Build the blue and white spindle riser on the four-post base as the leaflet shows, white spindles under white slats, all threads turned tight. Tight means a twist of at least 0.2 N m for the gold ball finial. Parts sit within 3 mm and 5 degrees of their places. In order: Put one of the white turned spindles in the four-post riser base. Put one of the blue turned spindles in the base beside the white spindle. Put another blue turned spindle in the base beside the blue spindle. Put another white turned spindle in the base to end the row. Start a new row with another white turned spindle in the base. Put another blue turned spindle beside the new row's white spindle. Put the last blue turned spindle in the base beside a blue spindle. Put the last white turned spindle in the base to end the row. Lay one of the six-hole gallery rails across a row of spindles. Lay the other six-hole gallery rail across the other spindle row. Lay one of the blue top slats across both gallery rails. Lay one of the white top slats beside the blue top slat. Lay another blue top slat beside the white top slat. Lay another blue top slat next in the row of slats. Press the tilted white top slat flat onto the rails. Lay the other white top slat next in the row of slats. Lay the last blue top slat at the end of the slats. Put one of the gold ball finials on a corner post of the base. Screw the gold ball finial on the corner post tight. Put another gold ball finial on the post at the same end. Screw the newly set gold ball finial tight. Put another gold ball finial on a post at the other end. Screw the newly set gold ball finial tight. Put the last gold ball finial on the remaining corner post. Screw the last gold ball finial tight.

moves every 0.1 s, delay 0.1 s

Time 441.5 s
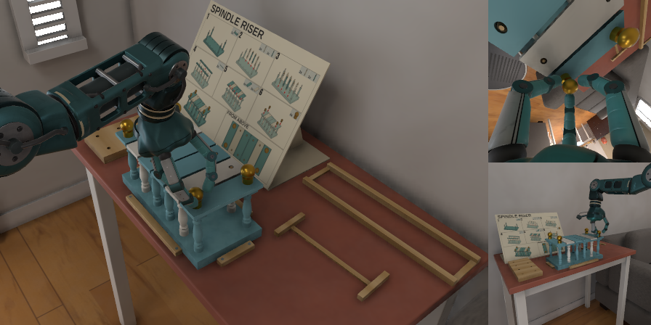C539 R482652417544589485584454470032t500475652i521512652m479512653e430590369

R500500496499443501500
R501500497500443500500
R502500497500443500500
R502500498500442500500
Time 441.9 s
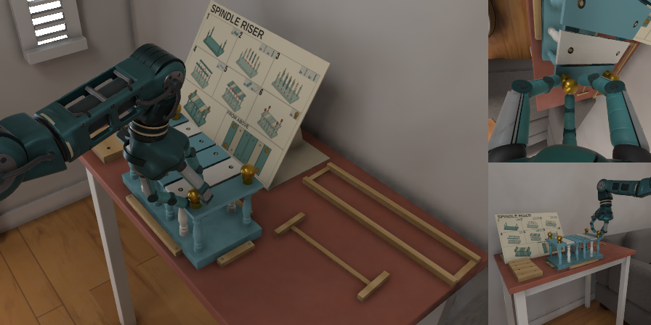C539 R482652416540589523578454543034t500475652i522513653m478512653e428594363

R502501498499442500500
R502500499499443500500
R503500500500443500500
R503500500500442500500
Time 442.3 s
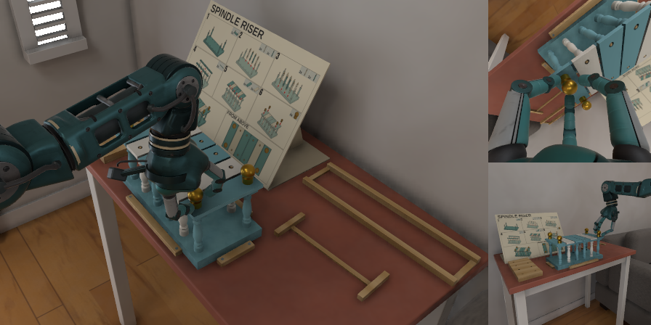C539 R483652416509589545518454587034t500475652i522513653m478513653e432593362

R503500500500442500500
R503499501500443500500
R503499502500443499500
R502500502500442499500
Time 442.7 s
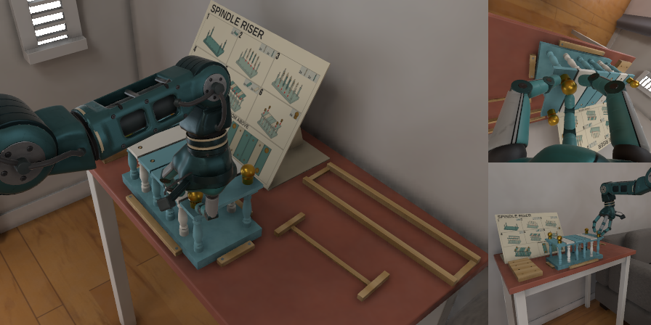C539 R483652416472589536446454570034t500475652i522513653m478513653e439587366

R501500503500443500500
R501499503500443500500
R501499503500443499500
R500500503500446499500
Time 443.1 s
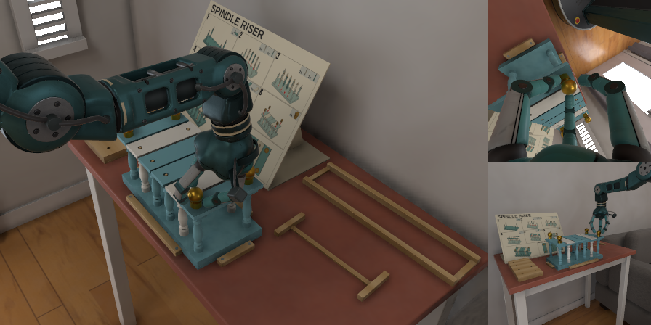C539 R483652417454589502411454505034t500475652i522513653m478513653e446578374

R500500502500466499500
hold
R499500499501499500500
hold
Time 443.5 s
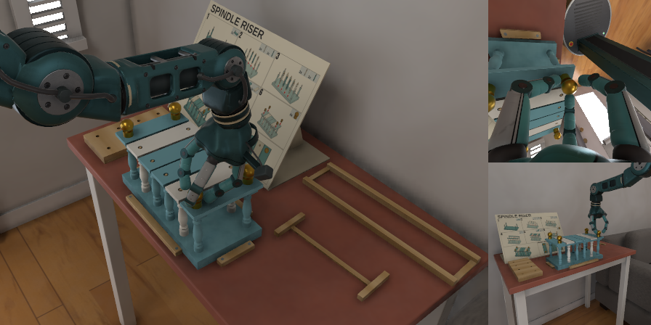C539 R483652417456589489414455478034t500475652i522513653m478513653e447575376

R500500499
Rt500502500i497499500m503498500
Rt500505500i496497500m505497500
R501500500
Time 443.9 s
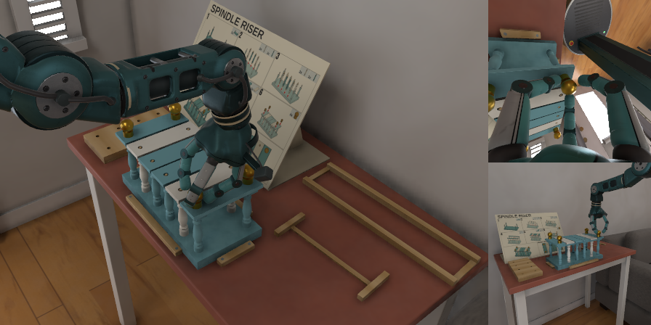C539 R483652417456589489414454479029t500477652i520511653m480511653e447575376

Rt500505500i495497500m505497500
Rt500499500i495497500m501499499
Rt500502499i497498499m504498498
R500500500500504500500t500506497i493496496m509495495
R500500499500523500500t500509496i491495494m512493494
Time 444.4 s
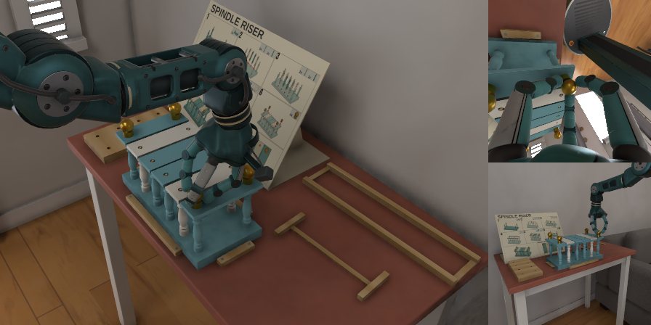C539 R484652417456589489414454479025t500478653i517510653m482510653e447575376

R500499497500543500500t500508497
R500499496500552500500m510494495
R499499496500554500500t500508497i490494495m511493495
R498499497499555500500t500509496i488493494m513492493
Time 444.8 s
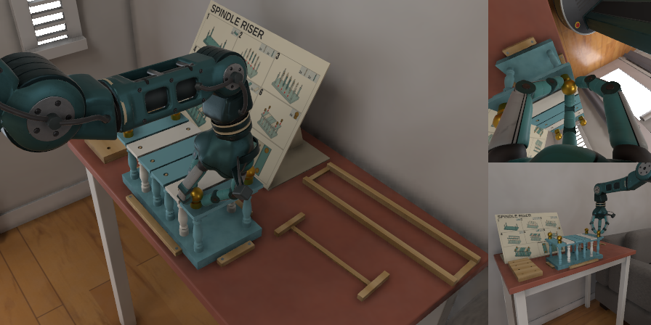C539 R483652416458589517418454533023t500480652i517510652m483510652e442583369

R498499497499555500500t500510496m514492493
R498499497500554500500i487493494m514491493
R497499498500554500500
R497499499500555501500
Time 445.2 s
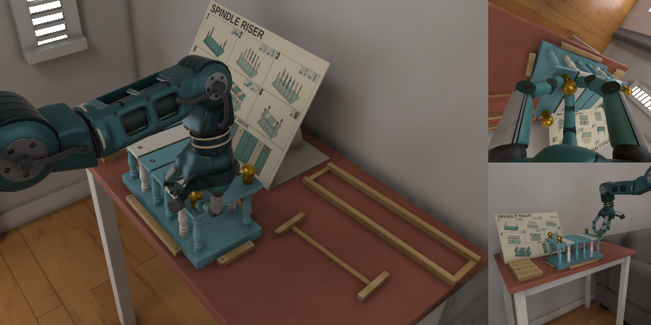C539 R483652416480589541459455579022t500480652i517510652m483510652e437589364

R497499499500555501500
R497499500500554501500
R497499501500554501500
R497499501500555500500
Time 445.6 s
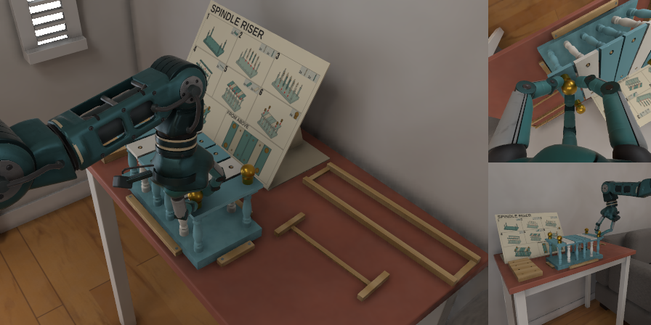C539 R483652416520589541538455580022t500480652i517510652m483510653e429594362

R497499502500555500500
R498499502501554500500
R499499503501554500500
R499499503501555500500
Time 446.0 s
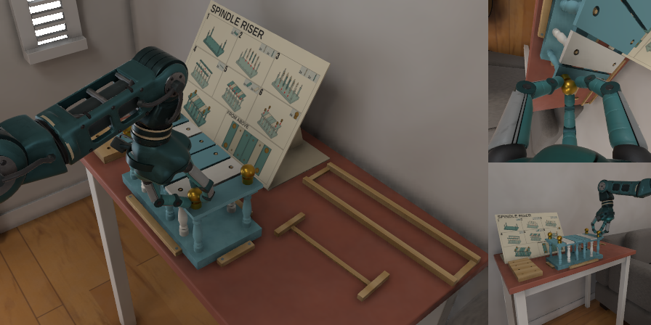C539 R483652416544589514584454527022t500480652i517510652m483510653e428593365

R500499503501555501500
R501499503501555501500
R501499503500551500500
R500499502500532500500t500509496i490494494m512492494
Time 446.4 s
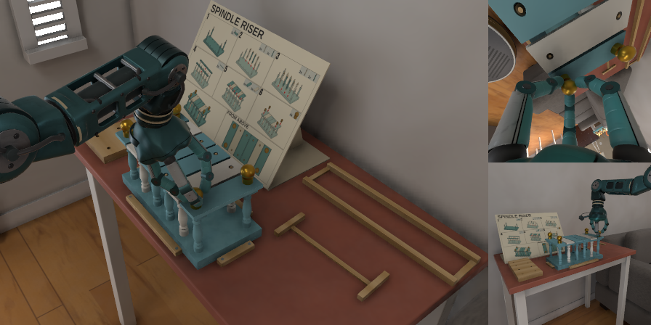C539 R483652417540589478578454457022t500480652i516509652m483510653e432587372

R499499501501512500500t500510496i488493494m513491493
R499499500i488493493m514491492
Rm514491492
R499499500501502499500t500513494i485491492m517489490
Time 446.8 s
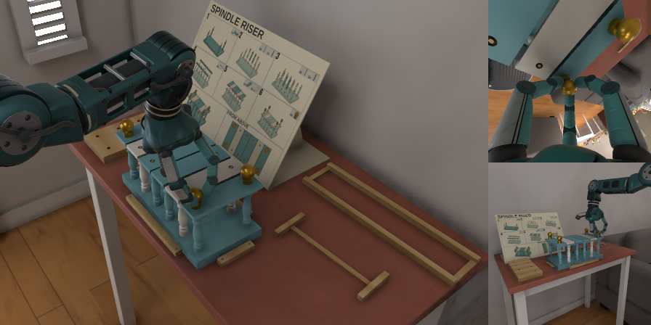C539 R483652417535589471569455443022t500480652i516509652m483510653e433586373

R500499501500511499500t500521489i476486484m526484482
R500499501500520500500t500524487i473484481m529482479
R501499501500524500500i473484481m529482479
R501498502500525500500m529482479
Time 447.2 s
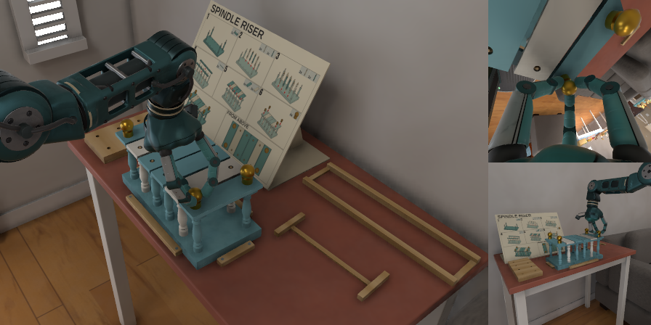C539 R483653417528589464557455431021t500481652i516509651m484509652e435584375

R501498502501525499500m529482479
R501498501501526499500m529482479
R502498501500526499500m529482479
R502498501500526499500m529482478
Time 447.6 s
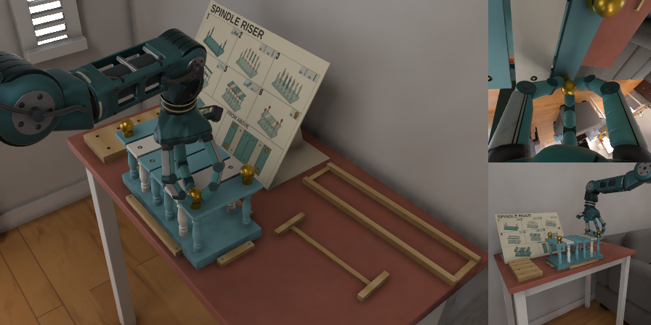C539 R483653417513589457528455415021t500481652i516509651m484509652e438580378

R502498501500526499500m529482479
R501498501501526499500i475485483m530481478
R501498501501526499500i475485483m530481478
R501498501500526499500m530481478
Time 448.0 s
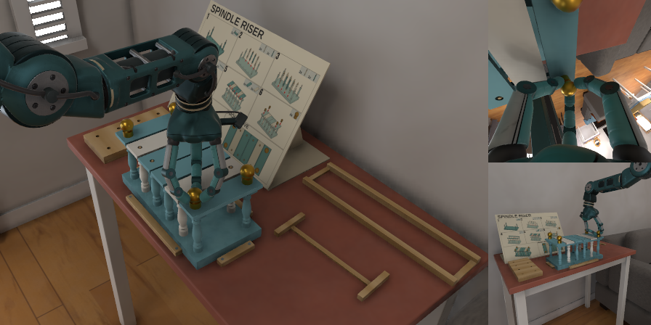C539 R483653417497589455496454411020t500481652i515508651m483510653e442576380

R501498501500526499500m530481477
R501498502500527499500i477486484m530480477
R501498502500527499500i477487485m530480477
R501498501499525499500m530480476
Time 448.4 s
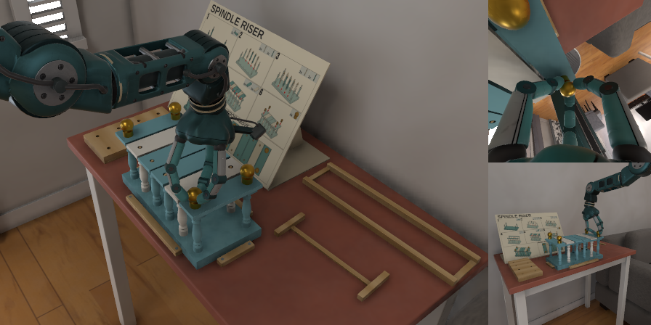C539 R483653417483589458468455417020t500481652i514508650m483510653e444574380

R499498502500516499500i478488486m531479476
R499498503500507499500m531479476
Ri479488487m531479476
Rm531479476
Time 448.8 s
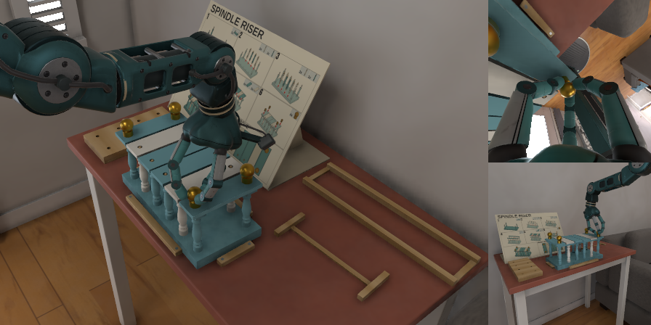C539 R484652416474589463451455426019t500481652i513507650m482510654e445573380

Rt499517491i484491491m524483483
Rt500506497i494497497m509494495
Rt500499500i500500499m499500500
Rt500499500i501500500m499501500
Rt500498500i500500499m499501500
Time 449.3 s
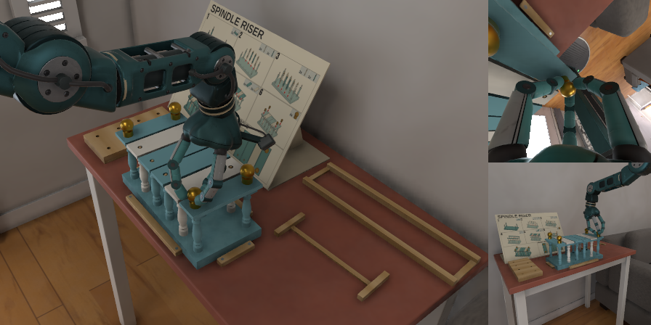C539 R484653417474589463450455426024t500479652i515509651m481511654e445573380

R499494501t500498500i500500499m499501500
R499488500t500495500i503502499m495503499
R499480499t500489500i511506500m491505498
R499473498i511507502m492505499
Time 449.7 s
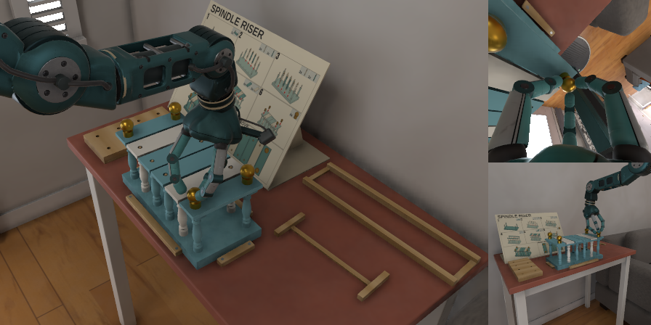C539 R483650417474589463449455427028t500477652i517510650m479512654e445574380

R499469494501500499500
R498469487503500498500i504502501
R497475478505500497500
R496484469508500495500
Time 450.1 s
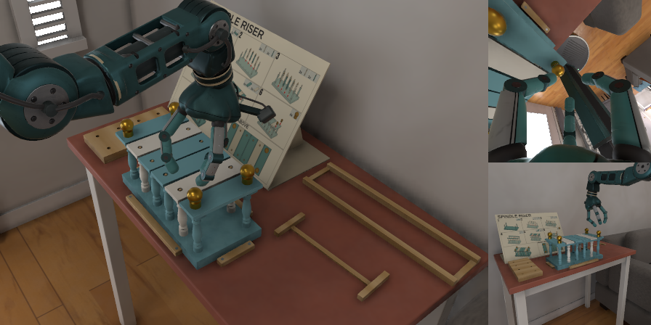C539 R483637415476591465448458425048t500467652i527516652m471517653e441580375

R490494465510500493500
R483500465512500492500
R474503471512500492500
R467504479512500491500
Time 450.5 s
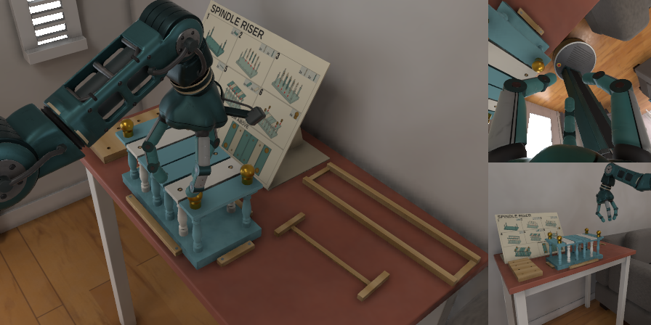C539 R478633400488598482444479420049t500467652i528516652m471517653e425597355

R466503487511500492500
R468503493509500494500
R477502497506500496500
R486502498503500498500
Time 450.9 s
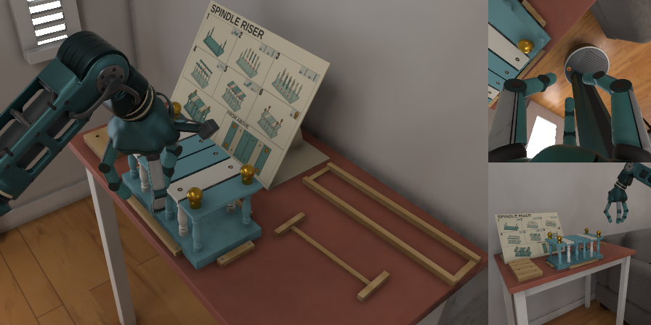C539 R465634396499600498443497418049t500467652i528516652m471517653e409603342

R494501499
hold
hold
hold
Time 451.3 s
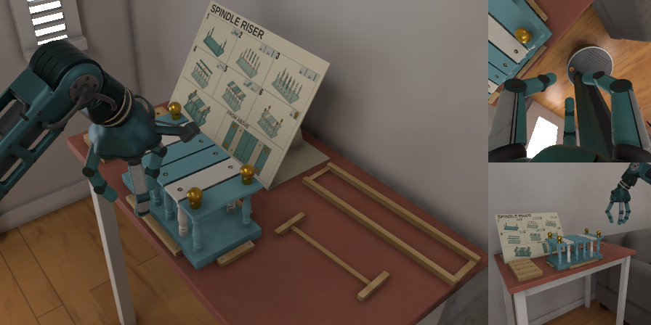C539 R462634396500600499443500418049t500467652i528516652m471517653e408604341

hold
R500500500501500500500
hold
hold
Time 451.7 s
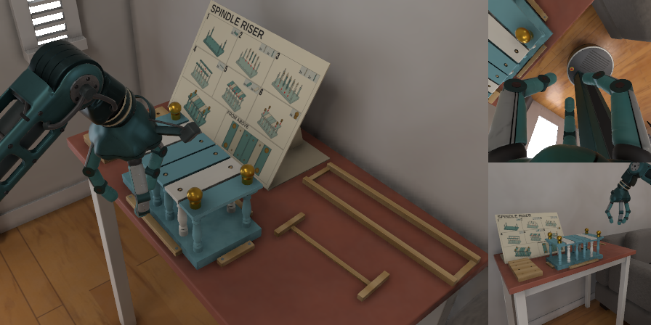C539 R462634396500600500443500418049t500467652i528516652m471517653e408604341

hold
hold
hold
hold
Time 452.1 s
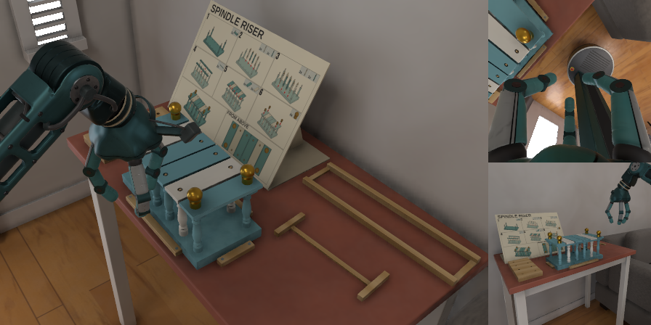C539 R462634396500600500443500418049t500467652i528516652m471517653e408604341

hold
hold
hold
hold
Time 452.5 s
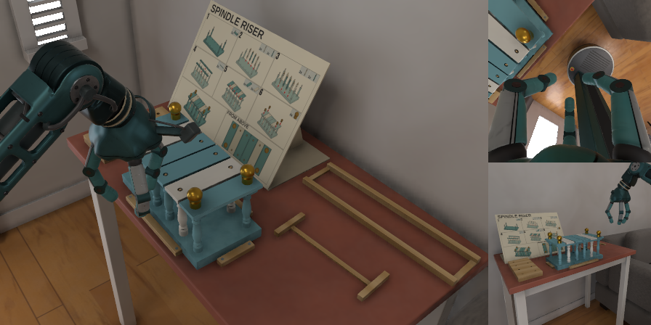C539 R462635396500600500443500418049t500467652i528516652m471517653e408604340

done
